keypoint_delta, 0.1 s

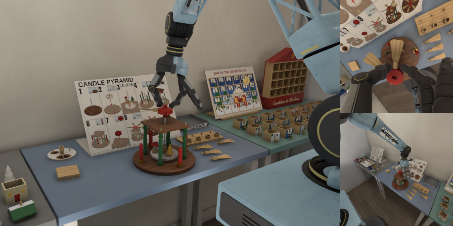R -4 315 1120, -13 99 1, 99 13 7, 22, tips 0 -24 175, 30 118 163, 0 21 178, -30 120 160. Camera 534, 1 30 95, 100 -3 0

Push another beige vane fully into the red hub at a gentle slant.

R531484494510501512501498498t500501500i500507494m500501500r500503497
